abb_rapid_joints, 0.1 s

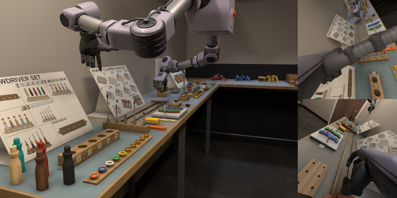R joints -2 47 72 -94 81 79, 365 -409 936, 0 1 -100, 16 99 1, 18, tips 15 24 108, 23 69 110, 5 44 74, -11 40 66, -27 38 59. L joints 7 56 108 -102 87 138, 390 329 1122, -9 15 -99, -49 85 17, 76, tips 122 -1 32, 30 -143 97, 5 -40 64, -11 -38 59, -27 -36 55. Torso joints 763. Base. Camera -178 1192 1196, 36 -91 -18, -93 -37 0
T_ROB_R: MoveAbsJ [-2.2,46.7,72.4,-93.7,81.2,78.6], vmax, fine, tool0;
T_ROB_R: g_MoveTo 18.0;
T_ROB_R: Set_thumb [15.1,23.7,108.3];
T_ROB_R: Set_index [22.9,69.4,109.8];
T_ROB_R: Set_middle [5.0,43.9,74.0];
T_ROB_R: Set_ring [-11.3,40.0,65.8];
T_ROB_R: Set_little [-27.0,37.5,59.1];
T_ROB_L: MoveAbsJ [7.3,55.9,108.0,-102.0,87.2,137.9], vmax, fine, tool0;
T_ROB_L: g_MoveTo 75.9;
T_ROB_L: Set_thumb [122.0,-0.7,31.8];
T_ROB_L: Set_index [30.3,-142.9,97.1];
T_ROB_L: Set_middle [5.0,-40.2,63.7];
T_ROB_L: Set_ring [-11.2,-37.8,59.0];
T_ROB_L: Set_little [-26.7,-35.6,54.7];
Set_torso [762.6];
Set_base [0.0,0.0,0.0];

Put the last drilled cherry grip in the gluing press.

T_ROB_R: MoveAbsJ [6.6,44.9,59.1,-97.6,85.8,70.1], vmax, fine, tool0;
T_ROB_R: g_MoveTo 18.1;
T_ROB_R: Set_thumb [15.1,23.4,108.2];
T_ROB_R: Set_index [23.2,69.3,109.1];
T_ROB_R: Set_middle [5.0,43.5,73.6];
T_ROB_R: Set_ring [-11.4,40.2,65.8];
T_ROB_R: Set_little [-27.5,38.3,58.8];
T_ROB_L: MoveAbsJ [7.3,56.0,108.0,-101.9,87.2,137.9], vmax, fine, tool0;
T_ROB_L: Set_thumb [122.3,-1.1,32.2];
T_ROB_L: Set_index [30.8,-143.0,97.0];
T_ROB_L: Set_middle [5.0,-39.9,64.5];
T_ROB_L: Set_ring [-10.9,-37.1,58.6];
T_ROB_L: Set_little [-26.9,-34.8,55.3];
Set_base [-0.2,0.2,0.0];
